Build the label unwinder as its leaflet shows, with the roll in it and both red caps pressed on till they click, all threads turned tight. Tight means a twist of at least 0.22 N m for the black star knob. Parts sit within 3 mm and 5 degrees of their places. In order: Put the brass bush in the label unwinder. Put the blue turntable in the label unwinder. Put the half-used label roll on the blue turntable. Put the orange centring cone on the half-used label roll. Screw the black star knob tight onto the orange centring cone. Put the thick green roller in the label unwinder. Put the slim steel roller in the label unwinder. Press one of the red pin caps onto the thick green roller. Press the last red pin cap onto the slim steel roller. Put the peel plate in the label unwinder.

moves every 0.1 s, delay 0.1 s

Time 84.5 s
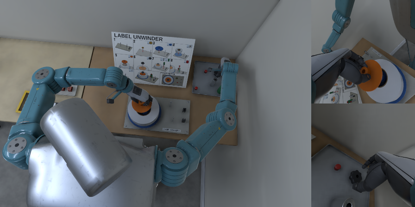C571 R593754391500600499536501593038t515511624i515583625m506544574e565693300 L483722330500600500402500521020t515472624i522438625m504436625e388683340

L501504500500501500500
hold
hold
hold
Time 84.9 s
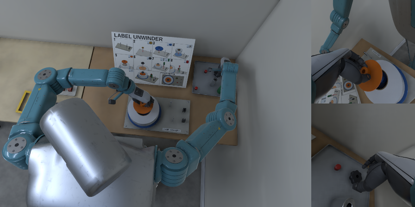C571 R593754391500600499536501593038t515511624i515583625m506544574e565693300 L484724330500600500403500523020t515472624i522438625m504436625e390684340

hold
L499503499500500499500
L499506498500500498500
L499508499
L499509500
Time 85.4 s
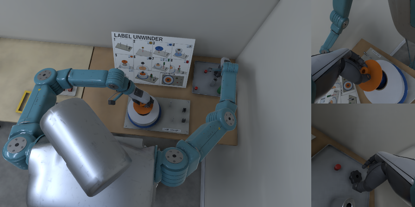C571 R593754391500600499536501593038t515511624i515583625m506544574e565693300 L484725330502600500403501523020t515472624i522438625m504436625e389686340

L500512500
R500501500 L500516500
R500504500 L500525500
R500508500501500500500 L500531500
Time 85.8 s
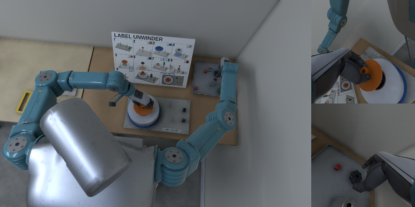C571 R593754391500600499536501593038t515511624i515583625m506544574e565693300 L483730330502600500403502523020t515472624i522438625m504436625e388688339

R500513500 L500525500
R500515500 L500516500
R500512500 L500509500
R501507500 L500506500
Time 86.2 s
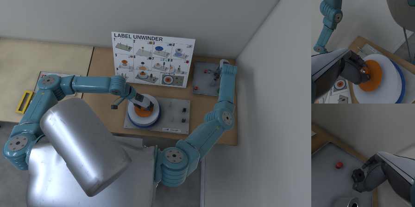C571 R593760391500600500536500593038t515511624i515583625m506544574e563695302 L483741330502600500403502522020t515472624i522438625m504436625e388694336

hold
hold
hold
Rt500506500i500495500 L500501500500498500500t501490498i499506499m501504499
Lt501500500i500501500m500501500
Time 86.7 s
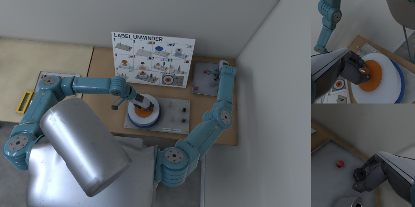C571 R593761391500600500536500593038t515511624i515583625m506544574e562695302 L483742330502600500403502523020t515472624i522438625m504436625e388694336

Ri500495500 L500500499500497500500t500501500i500499500m500499500
Rt500504500i500495500 L500498500t500501500i500498500m500498500
Rt500503500i500495500 L499489500500498500500t500501500i500498500m500498500
Rt500503500i500495500 L499477501t500502500i500497500m500497500
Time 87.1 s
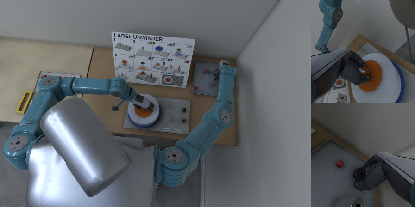C571 R593761391500600500536500593029t515516624i515577625m506544574e562695302 L484742330501600500402501519024t515474624i522436625m504434626e388694336

Rt500504500i500495500 L496464504500496500500t500508500i500491500m500491500
Rt500501500i499500500 L491457508500492500500i500490500e491475509
Rt500506499i500494499m500500499 L478461515500490500500i499492500
Rt501513497i502487497m500500497 L466472522500489501500
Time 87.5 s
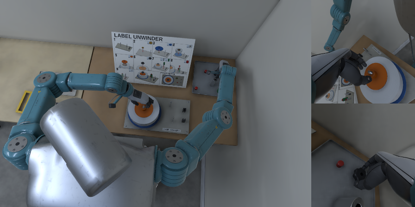C571 R593761391500600500536500593026t515518625i515574626m506544574e563695302 L481726332502600501401502511040t515481624i522427626m504426626e383685339

Rt501518496i502481495 L458482525500488501500
R499498500500499500500i502482496m500500497 L454488523500488500500i500499500
R499489500500497500500t501518496i502482495m500500497 L452491520500488500500
R499478500500495500500i502482496m500500497 L451493517500488501500
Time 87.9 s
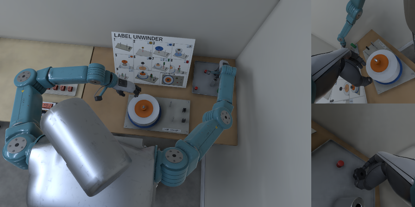C571 R593761391500600500536500593023t515520624i515572625m506544571e563695302 L465719341501600501400502495043t515482624i521425626m504425626e369682337

R497465500500490500500m500500497 L450493514499488501500
R494457499500484501500m500500497 L449492511499488501500
R488455497500481501500 L448492508500488501500
R482457497500481500500m500500497e514484491 L448491505500488501500e458485467
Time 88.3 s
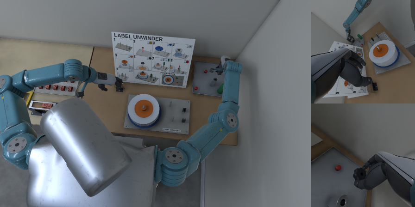C571 R591745391500600500518500598023t515520624i515572625m506544567e569690298 L441715348501600501403501475043t515482624i521424626m504425626e345678325

R475461495500481500500 L448491502500489500500
R470465492499481501500 L448490500499489500500
R465471490499481501500m500501498 L448492498499488501500
R461476489500481501500 L448494496500488501500
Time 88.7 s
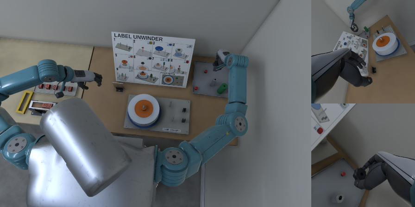C571 R580729389500600500490500600023t515520624i515572625m506544564e574685294 L418711348501600501409501459043t515482624i521424626m504425626e329671308

R458482487500480500500 L450501492500488501500
R457486485499480500500 L454508491499489500500
R456490483499481501500 L469515493499491500500
R456493483499481501500 L485519496500494501500
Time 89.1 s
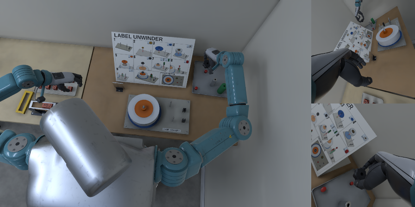C571 R562722383501600500463500593023t515520624i515572625m506545563e576685290 L398712345500600500417501444043t515482624i521424626m504425626e320665288

R457496482499481501500 L495514499500497501500
R457497481500481501500 L499505500
R457498479500481501500e501501498
R458499478499481501500e500501499
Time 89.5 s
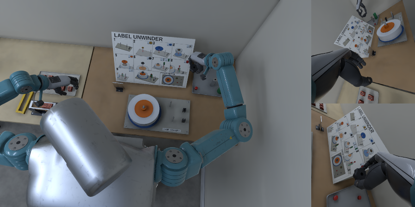C571 R546720376500600500441500581023t515520624i515572625m506545563e576686289 L396717345500600500419500441043t515482624i521424626m504425626e319665287

R458501477499481501500
R458502477499480500500
R459502476500481500500
R460503475500481501500
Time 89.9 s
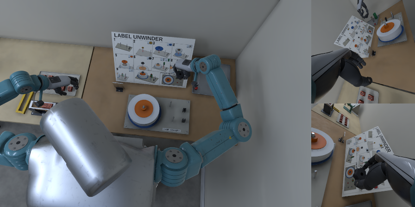C571 R526720365501600500419500558023t515520624i515572625m506545563e575687290 L396717345500600500419500441043t515482624i521424626m504425626e319665287

R460504474499481501500
R461504474499481500500
R461505473500481500500
R462505472500481501500
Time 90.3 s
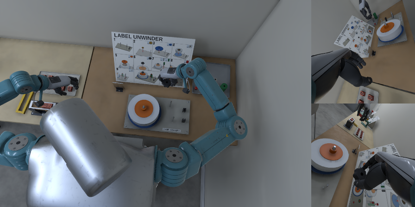C571 R509722354500600500406500534023t515520624i515572625m506545563e572691293 L396717345500600500419500441043t515482624i521424626m504425626e319665287

R463505471499481501500
R464505471499481500500
R464506470500481500500
R466506470500481500500
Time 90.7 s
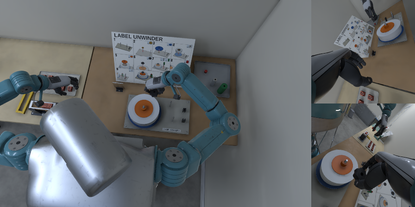C571 R495724343500600500400500509023t515520624i515572625m506545563e568694296 L396717345500600500419500441043t515482624i521424626m504425626e319665287

R471507473499484500500
R477507478499487500500
R486506487500492501500t500518496
R494505494500496501500
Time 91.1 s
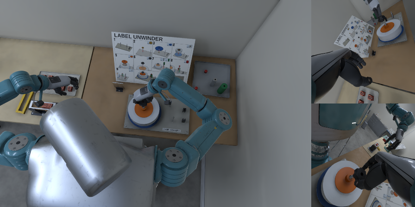C571 R482726332501600500401501485023t515520624i515572625m506545563e562698301 L396717345500600500419500441043t515482624i521424626m504425626e319665287

hold
R500501500
hold
hold
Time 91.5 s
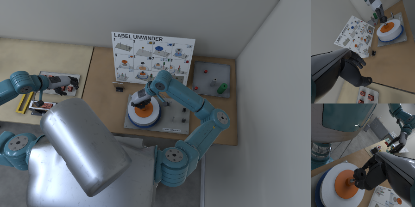C571 R481728330500600500402500482023t514520624i515572625m506545563e561699301 L396717345500600500419500441043t515482624i521424626m504425626e319665287

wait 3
R501501500
R503503500
R505503501
R505503501
R504504500
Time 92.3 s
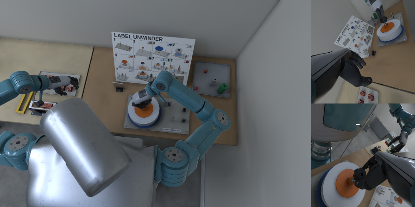C571 R482729330500600500402500482023t514520624i515572625m506545563e562699300 L396717345500600500419500441043t515482624i521424626m504425626e319665287

R504504500
R503504500
R502505500
R501506500
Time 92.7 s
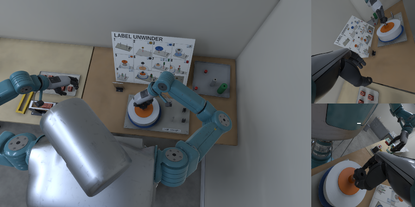C571 R484730331500600500402500482023t514520624i515572625m506545563e563699298 L396717345500600500419500441043t515482624i521424626m504425626e319665287

R500506500
R500506500
R500507500
R500506500
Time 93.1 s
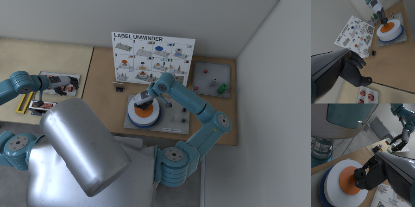C571 R484733330500600500402500482023t514520624i515572625m506545563e563701297 L396717345500600500419500441043t515482624i521424626m504425626e319665287

hold
hold
R499501500t502512498i502487497
R498501500t501504500i501496500
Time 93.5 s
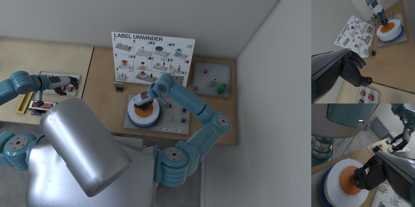C571 R484734330500600500402500482023t514520624i515572625m506545563e563701297 L396717345500600500419500441043t515482624i521424626m504425626e319665287

R496501499t500499500i500501500
R494501499i500502500
R492501498t500499500i500503500
R491501497500500500500i500504500
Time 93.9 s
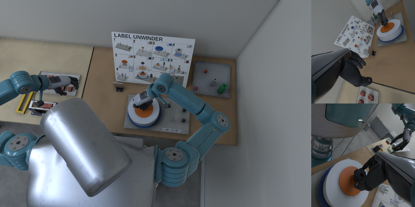C571 R482734330500600500402500482030t514514624i515574625m506545563e562701298 L396717345500600500419500441043t515482624i521424626m504425626e319665287

R491501489t500499500i499507500m500499502
R490501482t501498500i500508500m500499506e501500498
R485501481t503501500m500498507
R479500487t504505500m500499507
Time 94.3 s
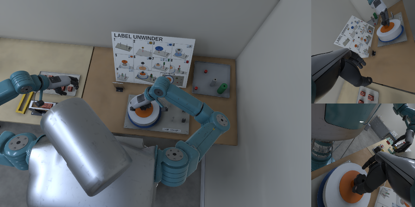C571 R479735325501600500402501482044t514503624i515582625m506543568e561702298 L396717345500600500419500441043t515482624i521424626m504425626e319665287

R476500498t502508500m500500505
R477500508t498510500i500501500m500501504
R484500518t495509500
R492499524
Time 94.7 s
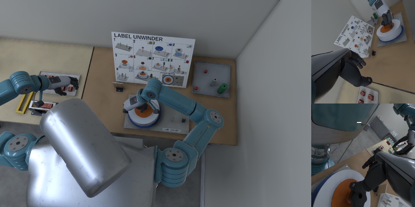C571 R471735325500600499402500483038t525511624i515583625m506543573e556704302 L396717344500600500419500441043t515482624i521424626m504425626e319665287

R504500525t489500500
R514502521t489493500
R522502512t491489500
R525502502t496486501
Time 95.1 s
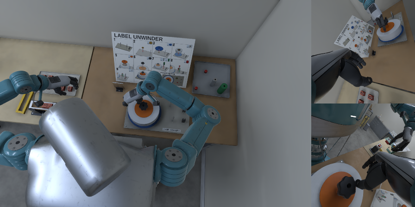C571 R473735334500600500402500482029t510519623i515583625m506544574e555702304 L396717345500600500419500441043t515482624i521424626m504425626e319665287

R521501491t500487501
R515500483t504490501
R506500479t506493500
R497501478t508498500
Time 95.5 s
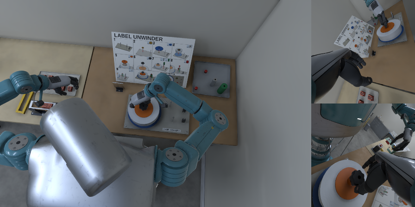C571 R480735329500600500402500482045t508504624i515583625m506544574e561701298 L396717345500600500419500441043t515482624i521424626m504425626e319665287

R488500482t508502500
R481500488t507505501
R477500499t504507501
R478500508500500500500t501509501
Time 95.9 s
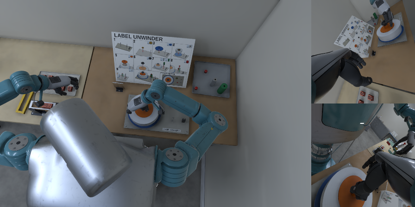C571 R475735323500600499402500482047t519501624i515583625m506544574e560703298 L396717345500600500419500441043t515482624i521424626m504425626e319665287

R484500518t498510501
R492500525t492508500
R504501527
R514502523t488495500
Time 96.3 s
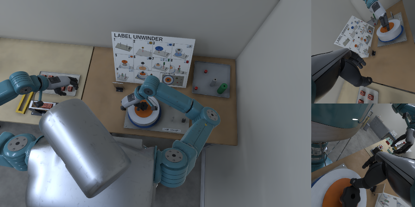C571 R469735329500600499401500483029t526520624i515583625m506544574e553704304 L396717344500600501419500441043t515482624i521424626m504425626e319665287

R523503515t488487500
R527503504t491482500
R524503492t497481500
R517501483t502485500
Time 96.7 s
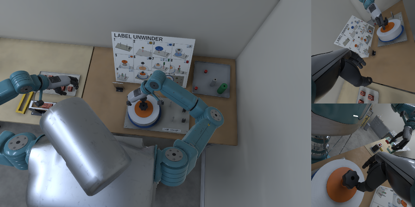C571 R477735334501600500402500482035t507513623i515583625m506544574e556702303 L396717345500600500419500441043t515482624i521424626m504425626e319665287

R507500479t505491500
R497500478t507497501
R488500483t506501501
R481500489t505504501
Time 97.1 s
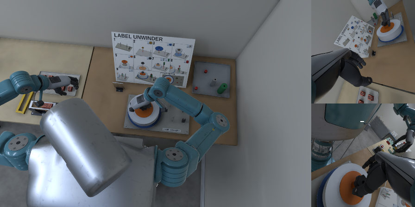C571 R478735324501600500402500482049t513499623i515583625m506544574e561702298 L396717345500600500419500441043t515482624i521424626m504425626e319665287

R478500499t504508501
R478500509t501510501
R484500518t498512501
R492501525t492511500
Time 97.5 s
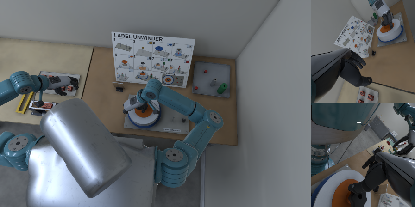C571 R471735324501600499402500483043t526505624i515583625m506544574e556704301 L396717344500600501419500441043t515482624i521424626m504425626e319665287

R504502527t490505500
R515502524t488497500
R523503515t488489500
R527503504t491483500
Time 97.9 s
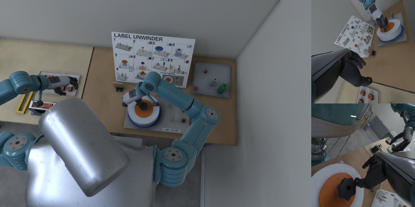C571 R471735334500600500402500483023t515525623i515583625m506544574e553703305 L395717345500600500419500441043t515482624i521424626m504425626e319665287

R524503492t497481500
R518501485t502485500
R509500488t506491501
Rt507496501
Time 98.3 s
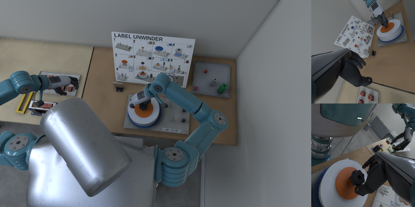C571 R480736330500600500402500482044t507505623i515583625m506544574e560702300 L396717345500600500419500441043t515482624i521424626m504425626e319665287

Rt506503501
Rt504507501
hold
Rt501505500
R499500495t501505500
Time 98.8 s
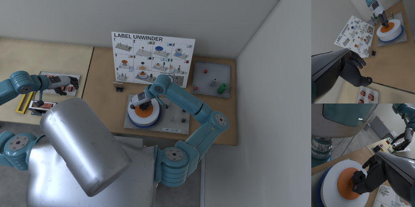C571 R480736330500600500402500482042t514507624i515583625m506544574e561702299 L396717345500600500419500441043t515482624i521424626m504425626e319665287

R496500486t501505500
R490500481t502506500
R483500484t502508500
R477500493t501510500
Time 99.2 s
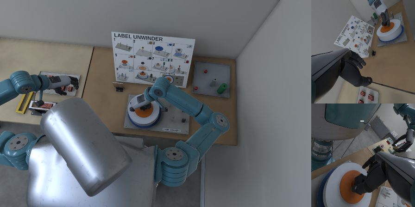C571 R479736326501600500402501482044t515505624i515583625m506544574e561702297 L396717345500600500419500441043t515482624i521424626m504425626e319665287

R476500504t499511500
R481500514
R489500522t494505500
R499501524t492500500
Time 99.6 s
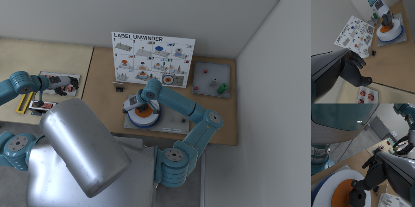C571 R470736325500600499402500483032t522516624i515583625m506544574e555705302 L396717344500600500419500441043t515482624i521424626m504425626e319665287

R509502523t491494500
R518502517t491489500
R524502508t495485501
R524502497t499484501
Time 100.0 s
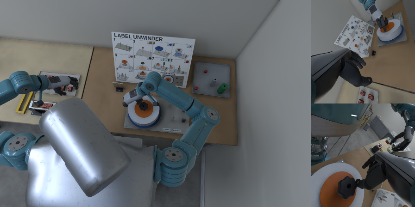C571 R473736334500600500402500482028t510520623i515583625m506544574e555703303 L396717345500600500419500441043t515482624i521424626m504425626e319665287

R520501487t503487500
R511500480t506492500
R502500478t507496500
R492501480t508500501
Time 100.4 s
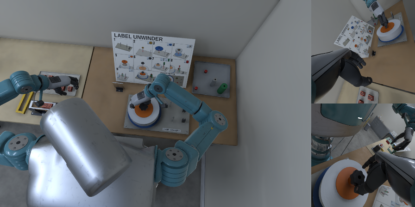C571 R480736329500600500402500482045t510504623i515583625m506544574e561702298 L396717345500600500419500441043t515482624i521424626m504425626e319665287

R484501485t507503501
R479500494t505506501
R477500504t502510501
R479496508t499511500
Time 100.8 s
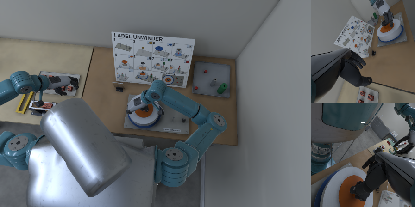C571 R474736323501600499402500482047t521501624i515583625m506544574e557705300 L396717345500600500419500441043t515482624i521424626m504425626e319665287

R484489507t494511500
R499485508t491507500
R519486510t493503500
R533493511t497499500
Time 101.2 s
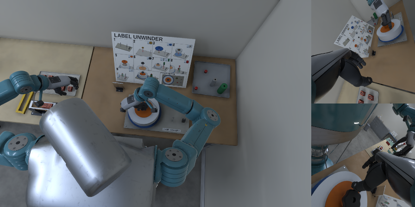C571 R469732326501600500402500482036t518513624i515583625m506544574e554704304 L396717345500600500419500441043t515482624i521424626m504425626e319665287

R538502513t498495500
R530510510
R514515505
R503513501
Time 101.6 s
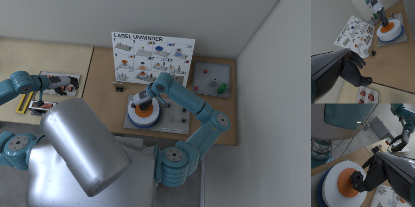C571 R483732330500600500402500482037t515511624i515583625m506544574e562700298 L396717345500600500419500441043t515482624i521424626m504425626e319665287

R500507500
hold
hold
hold
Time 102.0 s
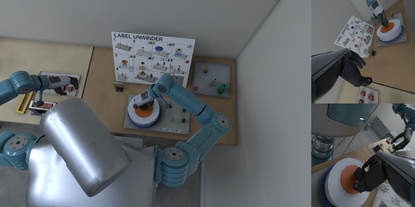C571 R484736331500600500402500482038t515511624i515583625m506544574e563702297 L396717345500600500419500441043t515482624i521424626m504425626e319665287

Rt500506500i500495500
hold
Ri500495500
Rt500504500i500495500
Rt500503500i500495500
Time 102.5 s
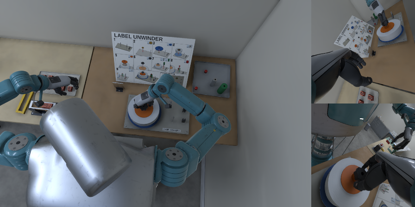C571 R484736331500600500402500482030t515516624i515578625m506544574e563701297 L396717345500600500419500441043t515482624i521424626m504425626e319665287

Rt500503500i500499500
Rt500504500i500501500
Ri501495500
Rt501513498i501484498m500500498
Rt502522495i503475494m500500497
R500500500500507500500t502525493i503473492m500500497
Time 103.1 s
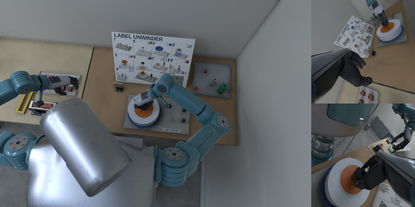C571 R484736331500600500402500482025t515520624i515575626m506544573e563701297 L396717345500600500419500441043t515482624i521424626m504425626e319665287

R500500500500520500500t502527493i503472492m500500497
R501500500500529500500m500500497
R501500500500532500500t504526493m500500497
R500500501500533500500t505526493m500500497
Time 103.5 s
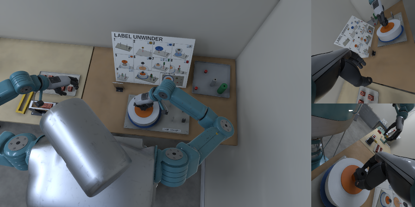C571 R484736330500600499401500512024t512520624i515574625m506544569e565702293 L396717345500600500419500441043t515482624i521424626m504425626e319665287

R501500501500533500500
R501500501500533500500t506526493m500500497
R501500501500533500500
R501500501501533500500t508526493m500500497
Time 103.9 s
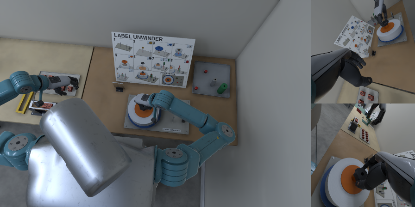C571 R484736330500600499417501556023t510521624i515573625m506544566e567704287 L396717345500600500419500441043t515482624i521424626m504425626e319665287

R500500500501534500500
R500500500500534500500
R500499500500533500500t510526493i503475493m500501499
R500500500500533500500
